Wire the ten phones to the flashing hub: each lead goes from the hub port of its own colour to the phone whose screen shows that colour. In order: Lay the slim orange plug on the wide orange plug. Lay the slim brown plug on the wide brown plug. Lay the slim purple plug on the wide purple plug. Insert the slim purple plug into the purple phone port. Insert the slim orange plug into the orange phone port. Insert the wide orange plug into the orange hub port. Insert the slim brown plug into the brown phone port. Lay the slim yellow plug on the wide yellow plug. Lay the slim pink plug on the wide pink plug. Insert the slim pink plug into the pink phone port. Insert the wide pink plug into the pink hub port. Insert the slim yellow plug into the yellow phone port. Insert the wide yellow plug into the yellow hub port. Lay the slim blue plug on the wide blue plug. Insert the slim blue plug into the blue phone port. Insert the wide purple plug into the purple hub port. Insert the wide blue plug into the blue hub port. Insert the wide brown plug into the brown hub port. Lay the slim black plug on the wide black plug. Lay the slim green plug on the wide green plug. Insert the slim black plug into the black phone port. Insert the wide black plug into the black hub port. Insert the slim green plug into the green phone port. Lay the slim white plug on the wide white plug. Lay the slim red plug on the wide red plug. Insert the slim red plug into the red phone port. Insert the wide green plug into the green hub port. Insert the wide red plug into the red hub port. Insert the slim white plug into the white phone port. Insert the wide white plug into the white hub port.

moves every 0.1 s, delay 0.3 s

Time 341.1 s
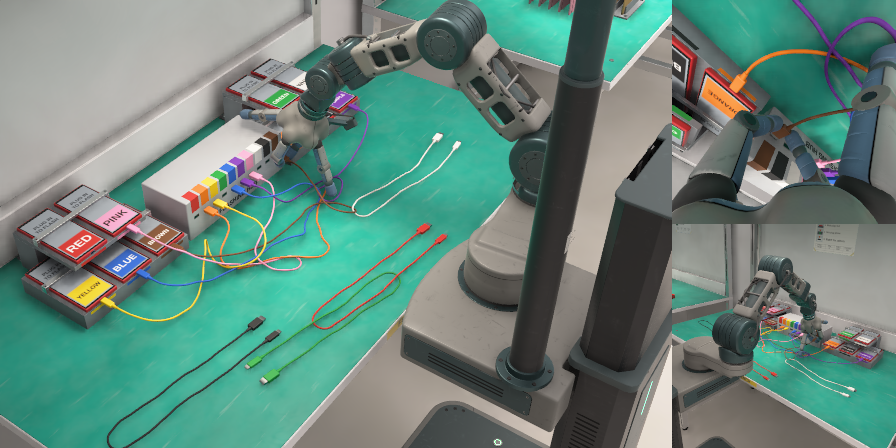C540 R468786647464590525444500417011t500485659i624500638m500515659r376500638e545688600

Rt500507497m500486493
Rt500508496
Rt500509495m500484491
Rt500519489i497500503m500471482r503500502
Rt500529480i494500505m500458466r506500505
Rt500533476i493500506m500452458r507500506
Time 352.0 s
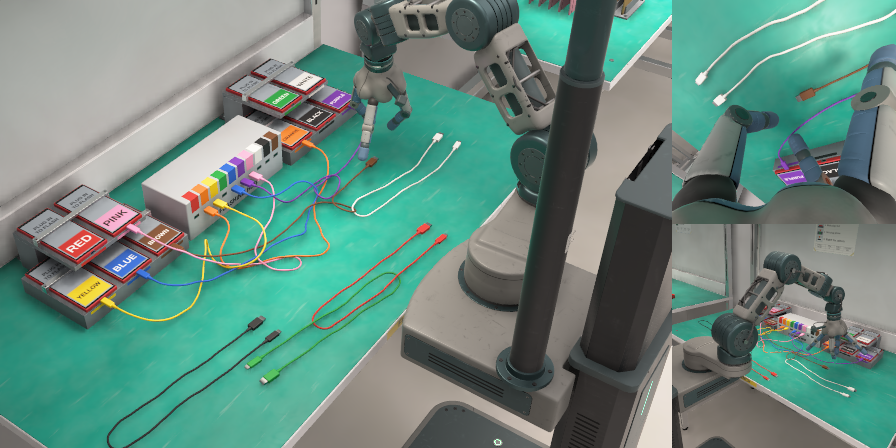C540 R519777668506598517406500533026t500477657i624500638m500522658r376500638e558684607

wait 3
Rt500505500m500495500
hold
Rt500505500m500494500
Rt500505500m500494500
Rt500505500m500495500
Rt500508496i499500501m500488494r501500501
Rt500501499i500500499m500498499r501500500
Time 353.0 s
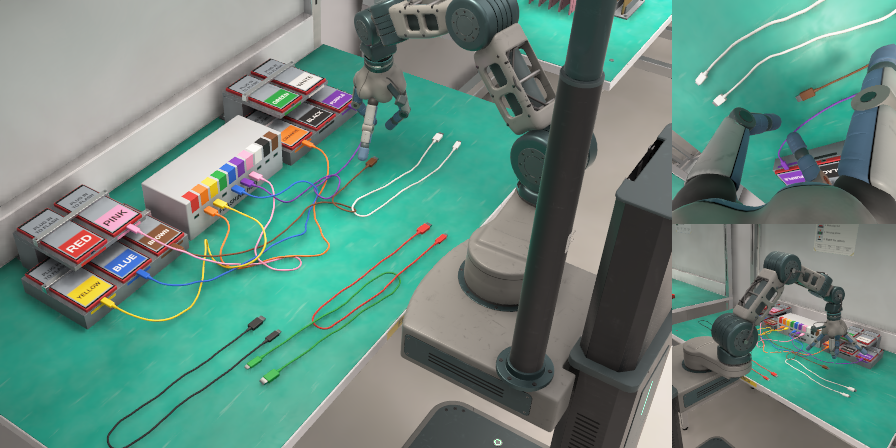C540 R519777668506598517406500533017t500482657i624500638m500518658r376500638e558684607

Rt500499501m500501501r500500499
Rt500498502i501500499r499500499
hold
hold
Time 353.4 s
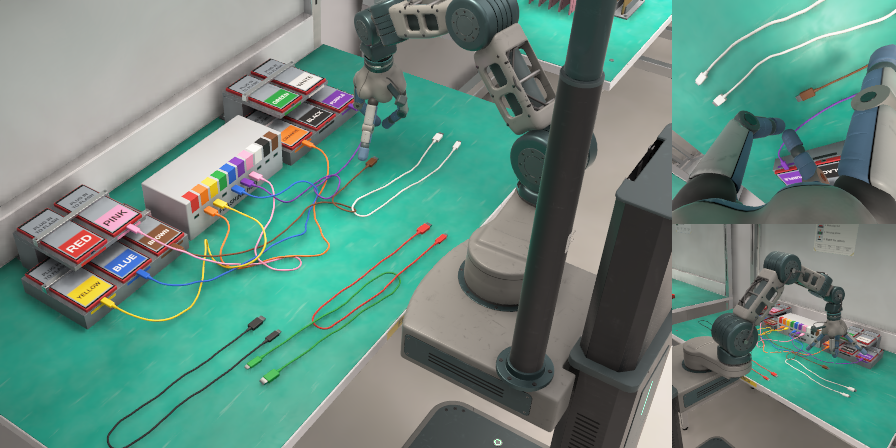C540 R519777668506598517406500533001t500489656i624500639m500510655r376500638e558684607

hold
R494508491500508500500e496504497
R489518482500515500500e491509496
R487529480500516500500e487511498
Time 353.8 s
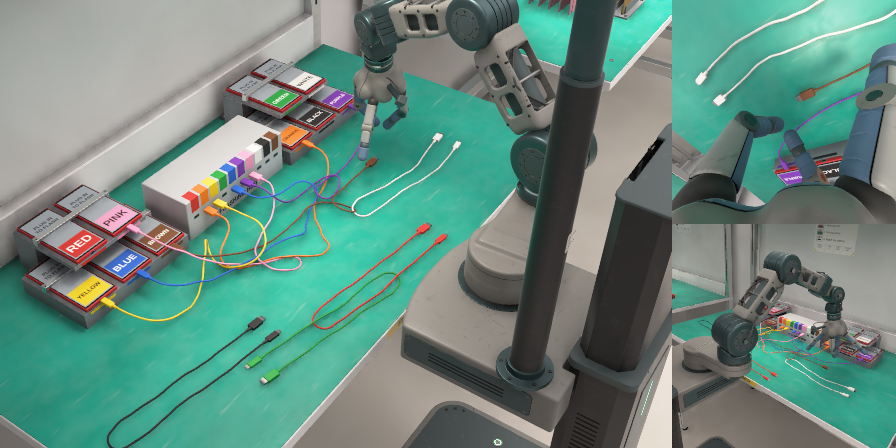C540 R519777668506598517406500533006t500487657i624500638m500513658r375500637e558684607

R490535484500513500500
R495531491500508500500
R499520497
R500511499
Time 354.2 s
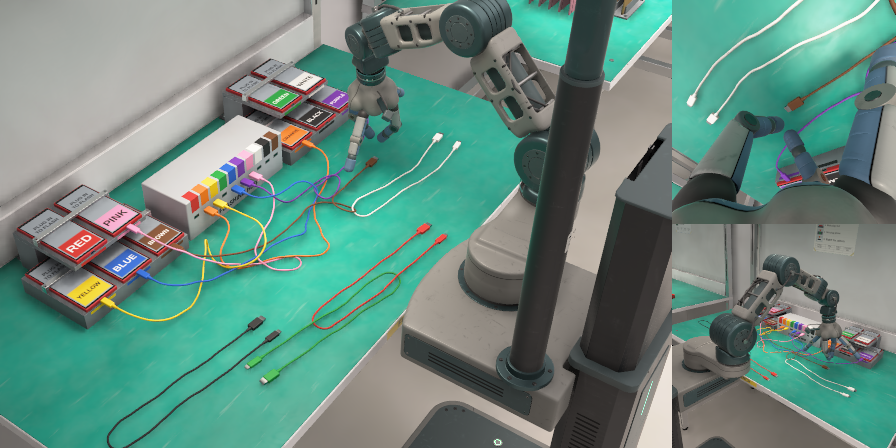C540 R516784662509598516412500548006t500487657i624500638m500513658r375500638e554687606

R500506500
R500503500
hold
hold
